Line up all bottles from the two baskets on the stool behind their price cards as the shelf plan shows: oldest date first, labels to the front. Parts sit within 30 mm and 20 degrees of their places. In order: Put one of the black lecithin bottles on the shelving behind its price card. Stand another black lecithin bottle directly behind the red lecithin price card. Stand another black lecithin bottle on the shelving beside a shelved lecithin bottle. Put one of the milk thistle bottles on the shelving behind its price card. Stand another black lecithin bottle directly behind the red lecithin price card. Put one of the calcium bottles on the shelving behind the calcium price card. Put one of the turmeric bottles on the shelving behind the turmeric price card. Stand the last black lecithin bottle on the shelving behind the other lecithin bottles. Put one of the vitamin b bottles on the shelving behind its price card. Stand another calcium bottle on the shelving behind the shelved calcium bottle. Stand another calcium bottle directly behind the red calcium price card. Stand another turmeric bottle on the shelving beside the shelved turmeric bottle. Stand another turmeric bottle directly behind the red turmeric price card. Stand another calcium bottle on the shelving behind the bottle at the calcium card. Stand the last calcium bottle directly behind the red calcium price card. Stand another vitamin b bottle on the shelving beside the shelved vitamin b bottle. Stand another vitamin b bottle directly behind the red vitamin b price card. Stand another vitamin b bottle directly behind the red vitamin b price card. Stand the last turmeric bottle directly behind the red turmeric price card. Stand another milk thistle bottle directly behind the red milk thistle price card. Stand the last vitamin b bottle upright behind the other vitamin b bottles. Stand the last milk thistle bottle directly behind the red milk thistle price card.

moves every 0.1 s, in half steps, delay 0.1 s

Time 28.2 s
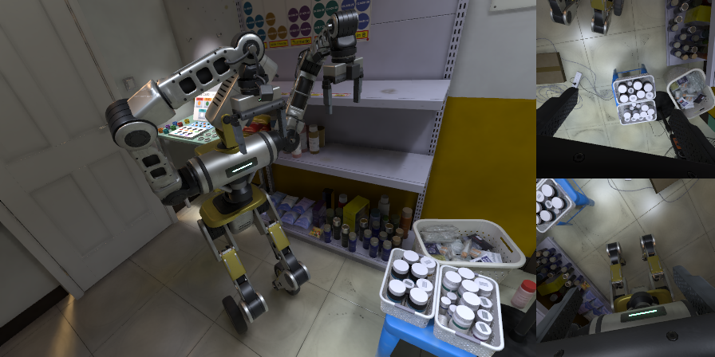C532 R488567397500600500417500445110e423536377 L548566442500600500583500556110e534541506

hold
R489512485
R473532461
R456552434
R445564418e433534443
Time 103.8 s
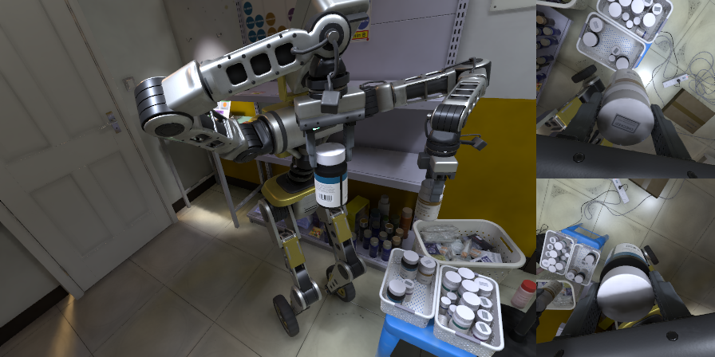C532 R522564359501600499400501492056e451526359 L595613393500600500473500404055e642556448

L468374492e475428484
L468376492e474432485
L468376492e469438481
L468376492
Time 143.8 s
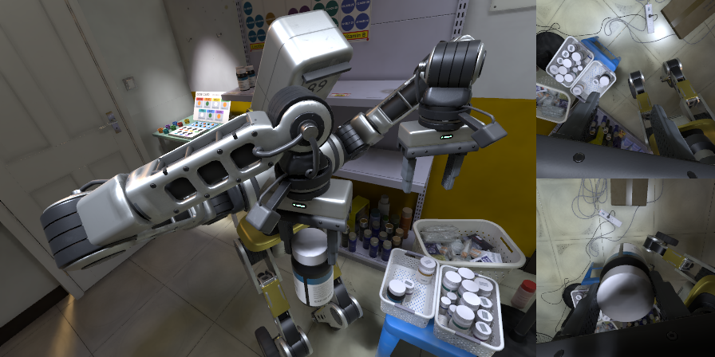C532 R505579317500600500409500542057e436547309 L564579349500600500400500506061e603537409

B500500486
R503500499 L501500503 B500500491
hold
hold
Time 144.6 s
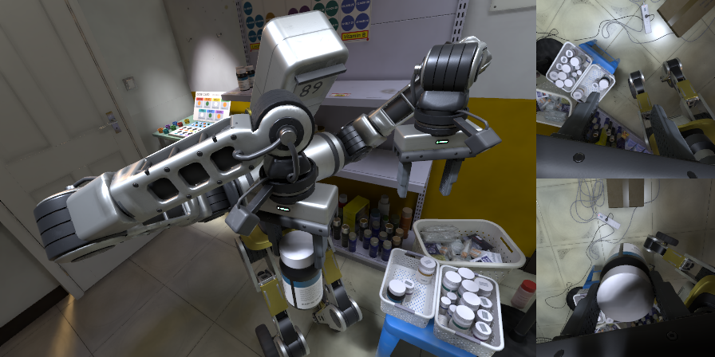C532 R500579316500600500408500540057e432547312 L562582346500600500401500511061e604539404

R502500501500442500500e499498502 L551596514500496500500
R500500500500440500500 L554608516500496500500
R500498500500440500500 L555616519500496500500e543556531
R500500500500442500500e500500500 L558616518500496500500e539556531
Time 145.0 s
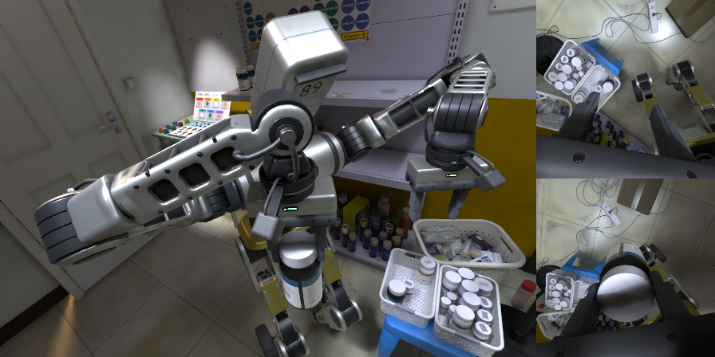C532 R501579316500600500400500497057e433548311 L574604350500600500400500508061e614550410

R500498500500442500500e497490507 L558614518500496500500e535560529
R499498502500440500500 L558614518500496500500e530562529
R500498500500440500500e500500500 L558616518500496500500e527560528
R501500498500442500500e498496504 L558616518500496500500e525570527
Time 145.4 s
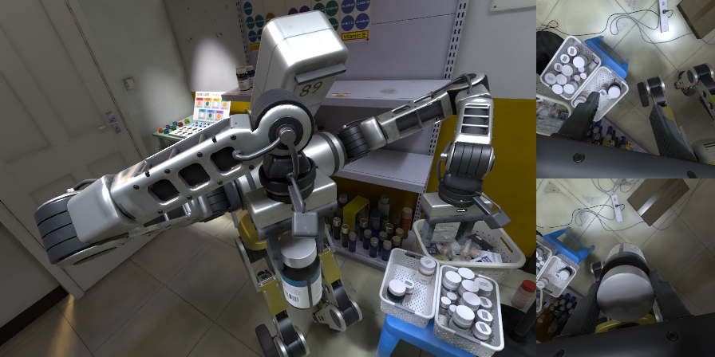C532 R501579316500600500411500454057e433548311 L586629354500600500400499505061e620563416

R500498500500442500500 L556614517498496499500e521576527
R500498500500442500500e502506496 L559614516498496499500e516572527
R500500500500440500500e499496502 L559614516500496500500e511566525
R500500500500440500500 L558614518501494498500e508556521
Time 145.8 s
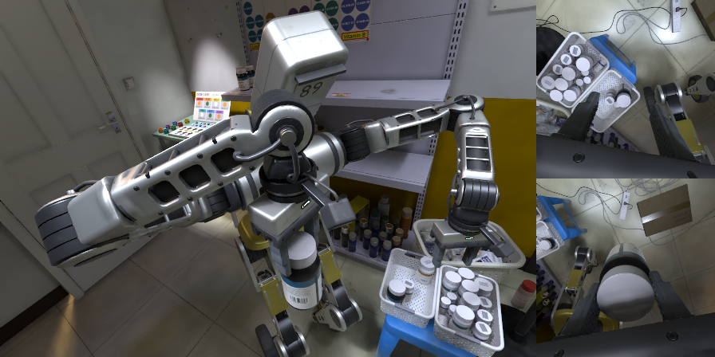C532 R501579316500600500439500421057e432547311 L598654358499600500400499502061e624578422

R499498502500442500500 L558614518e505548513
R500498500500446500500e501500498 L557614515498496499500e502546505
R500498500500466500500 L559614516498496499500
R500500500500488500500 L558614518500496500500
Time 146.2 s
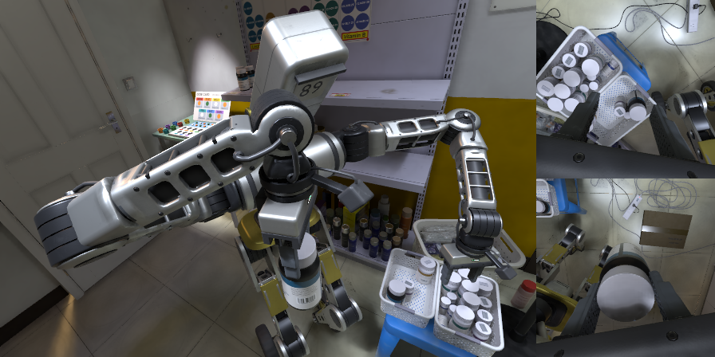C532 R501579317500600500471500404057e433548311 L611679362500600500400500499061e624588423

R500500500500498500500 L557614515500496500500
L557616515498494499500
R500498500 L557614515
L555612514498496499500
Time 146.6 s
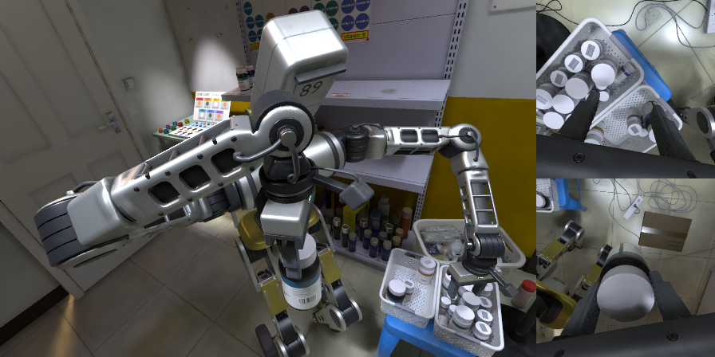C532 R501579316500600500472500404057e433548311 L623704366500600501400500496061e623598416

L550598512498496499500
L542580510498496499500
L524546505
hold
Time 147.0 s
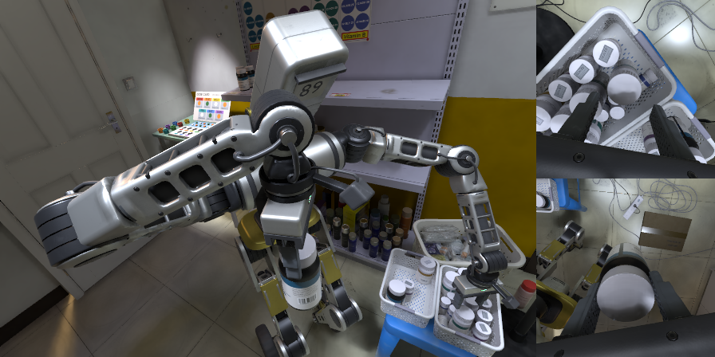C532 R501579316500600500472500404057e433548311 L631721369500600500400500493061e620609411

hold
L501498498
L501504498
L500526496500504500500
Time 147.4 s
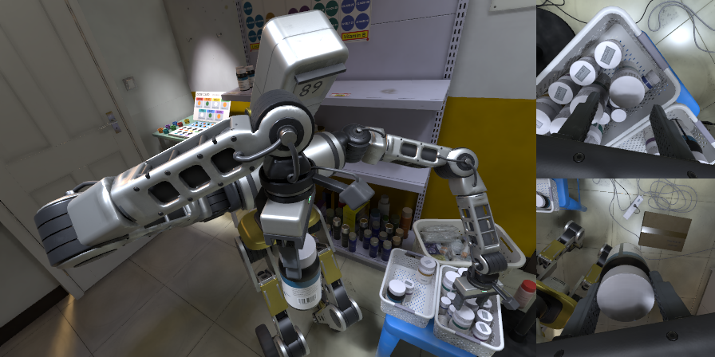C532 R501579316500600500472500404057e433548311 L631722369500600500400500493061e620609410

L498550495500510500500
L497564497
L498564499
L498552499
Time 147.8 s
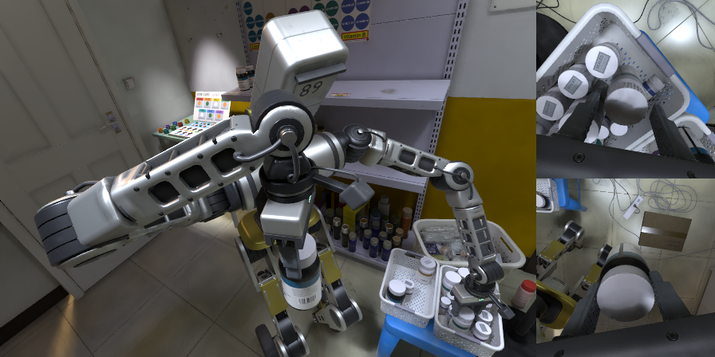C532 R501579316500600500472500404057e433548311 L631734368500600500400500498061e615619405

L500538500
L500520500
hold
hold
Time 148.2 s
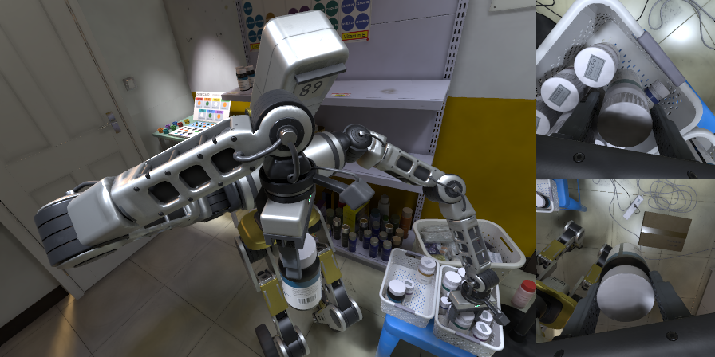C532 R501579316500600500472500404057e433548311 L631739368500600500400500498061e611624403

hold
hold
L502500501
L503500499
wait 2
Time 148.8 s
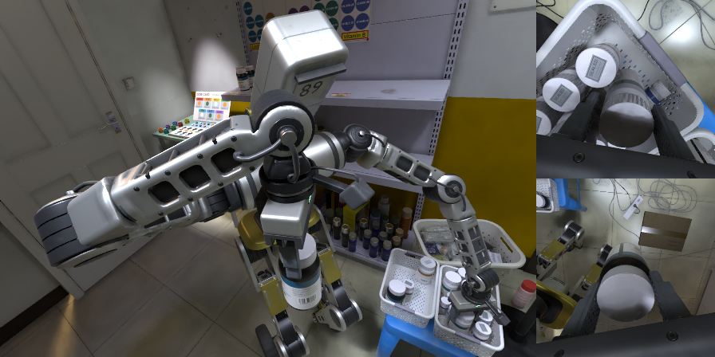C532 R501579316500600500472500404057e433548311 L631739368500600500400500498061e611624403

hold
L500500500500500500460
L500500500500500500460
L500500500500500500460
L500500500500500500490
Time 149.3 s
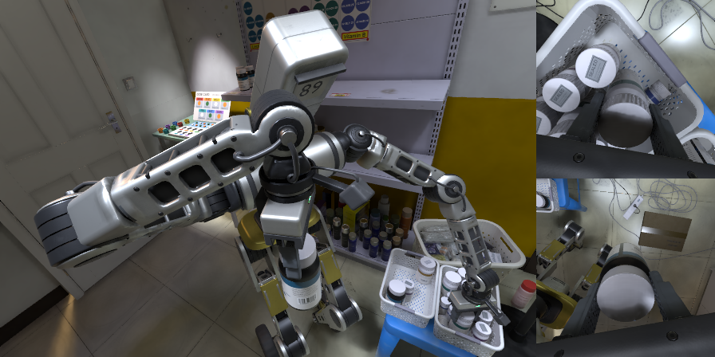C532 R501579316500600500472500404057e433548311 L631739368500600500400500498051e611624403

R500498500500512500500 L500484500500500500490
R500498500500534500500 L500460500500500500490
R500498500500552500500e494486513 L503426499
R499498502500556500500 L500398500
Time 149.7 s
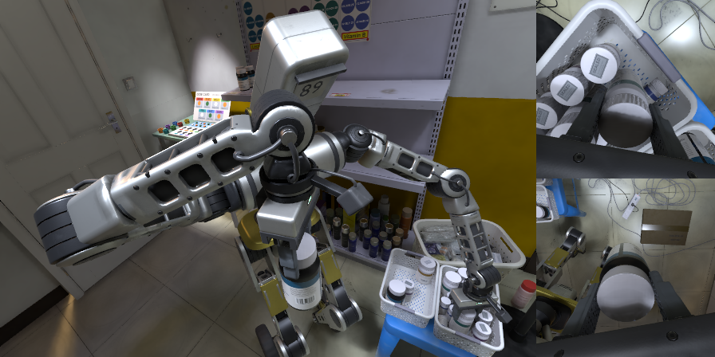C532 R501579316500600501451500413057e432547312 L631731368501600500400501498051e616616406

R499498502500556500500 L500380500
R500500500500556500500 L500374500
R500500500500558500500 L494372499
R499498502500558500500e496482514 L484374497
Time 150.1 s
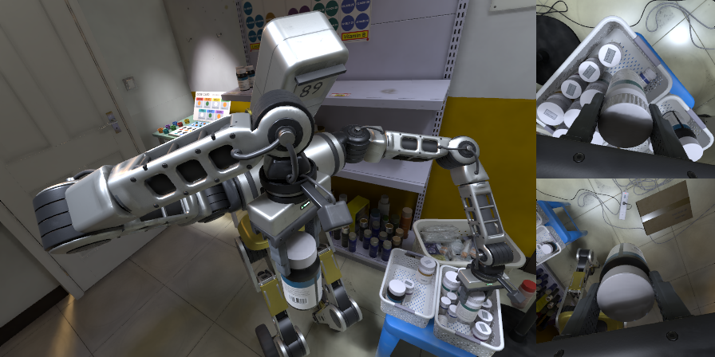C532 R501579316500600501420500441057e431544314 L631705368501600500400501497051e623599419

R499498502500544500500 L473376492
L462378487
R500500500500504500500 L454380485
L448382485
